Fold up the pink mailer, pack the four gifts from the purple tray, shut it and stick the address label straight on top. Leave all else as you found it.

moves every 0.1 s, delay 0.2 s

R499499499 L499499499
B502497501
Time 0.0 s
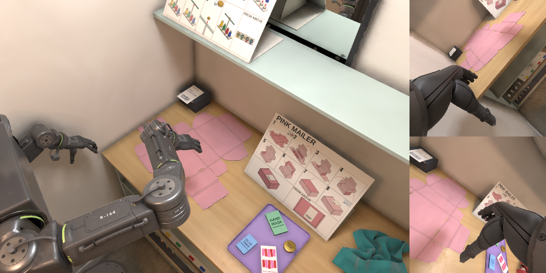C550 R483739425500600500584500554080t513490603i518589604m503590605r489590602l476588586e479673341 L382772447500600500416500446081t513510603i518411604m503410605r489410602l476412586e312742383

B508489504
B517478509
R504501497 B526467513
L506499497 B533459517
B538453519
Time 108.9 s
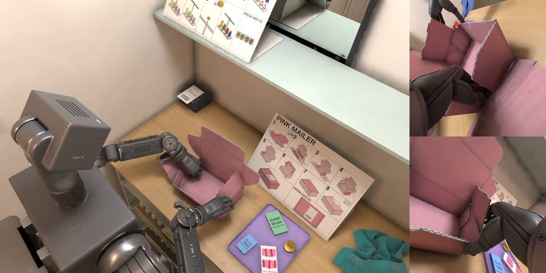C550 R516785396536588532576453545060t513503605i514578605m503573605r490574602l477573592e496750297 L491801445522595522429500571000t513466604i517455606m504457604r490460601l477460591e401742424

R501499506501498499500t501516500i503490501m501498500
R501500506502498498500t501516499i504489500m500496500
R501500506503498497500i504489500m500496500r500498500l500498500
R500501506503498495500t501513498i504488500m500494500r500495500l500495501
R500501506504498495500t500509498m500494499r500492500l500492500e503499502
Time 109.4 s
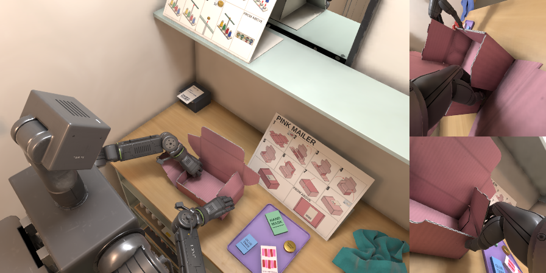C550 R517785397538586535574450545049t513512605i514574605m503573605r490573602l477575591e496750297 L491801445522595523429500571000t513466604i517455606m504457604r490460601l477460591e401742424

Rt500505499i504490500m500496500
hold
R498501503500498499500t500504500
Rt501506500
hold
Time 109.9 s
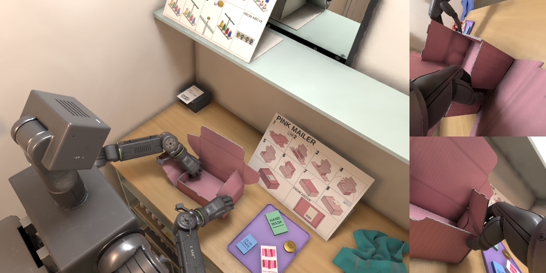C550 R518785398541582539571444543044t513513604i514572605m503568605r490566602l477567591e496750297 L491801445522595523429500571000t513466604i517455606m504458604r490461600l477460591e401742424

Rt500503500i503493500
Rt500501500i503495500m501501500
Rt500499500
R498501505499497499500t500497500i504497500m500502500
R497501507497493499500t500498500m500501500
R495502510494490499500t500502500i504495500
R492503512491489499500t501508499i503493500m500499499
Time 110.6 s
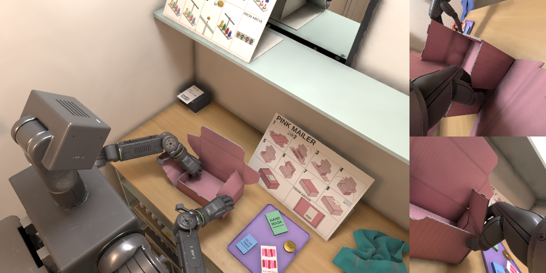C550 R518785399541582539570444545048t513510605i514572605m503569605r490565602l477567591e497750297 L491801445522595523429500571000t513466604i517455606m504458604r490461600l477460591e401742424

R490504514486489501500t501511499i503491500m500498500
R490504515481490504500t503505500i503494501m500499500
R491506515476490507500t505504500i503494500
R494507514474490509500t506503500
R496507510478491508500t502503500i502495500
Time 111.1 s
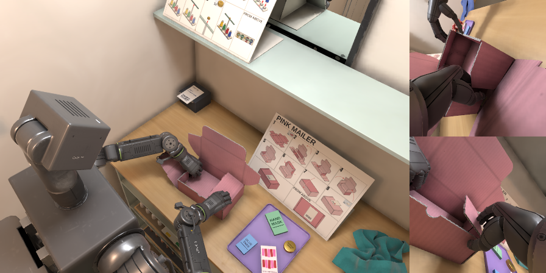C550 R515786403535590527564457564046t510511604i516571605m503569605r490565602l477567591e501748302 L491801445523595523429500571000t513466604i517455606m504458604r490461600l477460591e401742424

Rt501504500
R499507503493497504500t500507499i502494500m501496500r500497500l500498500
R500505501t501508500i500495500l500497500
Rt502507500i500497500
Rt502505500i500499500r500497500
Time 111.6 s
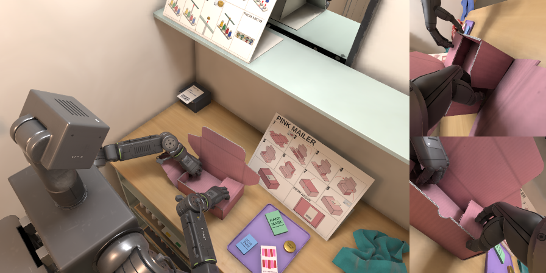C550 R514787405527596512561474575044t511510604i517564605m502569604r490565602l477565591e504747308 L491801445523595523429500571000t513466604i517455606m504458604r490460601l477460591e401742424

Rt502504500i500501500m501497501
R501504500498500502500t502503500
R503501500489498509500t502503500i500502500m501498501r500498500l499501501e512492510
R505498499478495516500t502502500i500502500r500501500l500504501
R506496499471492521500t501501500i500503500r500503500l500505500
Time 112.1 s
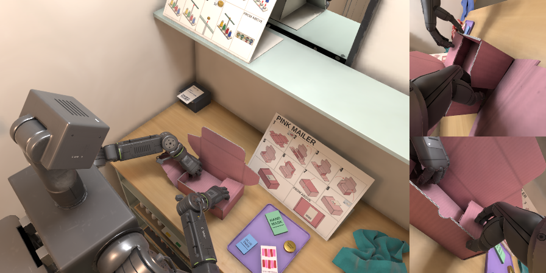C550 R514787405525596509561477576044t511510605i517565605m503569605r489565602l477564591e504746309 L491801445523595522429500571000t513466604i517455606m504458604r490460601l477460591e401742424

R505494499469490523500r500504500l500504500e534469536
R509495500473478518500r500505500e551451532
R516497502480462513500r500505500e555444523
R523499504487447508500e544451514
R526500508493439506500m499502501r499505501
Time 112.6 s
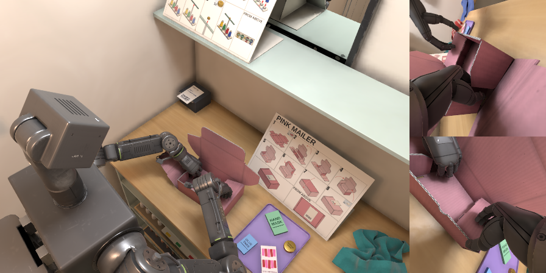C550 R515785405503597475541522589043t513511605i517567605m504565605r490566602l477570592e520732321 L491801445523595522429500571000t513466604i517455606m504457604r490460601l477460591e401742424

R526501512498435505500
R525503515503434505500m499505501r499505501
R523505517507437507500m499506501
R521506519509441509500r500499500
R514507518509455509500m499506502
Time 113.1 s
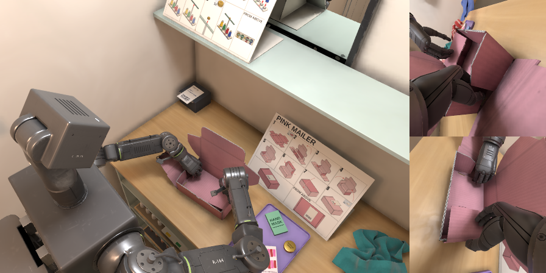C550 R525785409518596481455525585042t513511605i517567605m503565604r489571602l477570592e527720327 L491801445523595522429500571000t513466604i517455606m504457604r490460601l477460591e401742424

R506509515507471507500m500505502r500497500
R500511509502486502500
R498512504497495495500
R498513501492498490500
R498514500489500486500t500504499i500499500m500499499r500497500l500498500
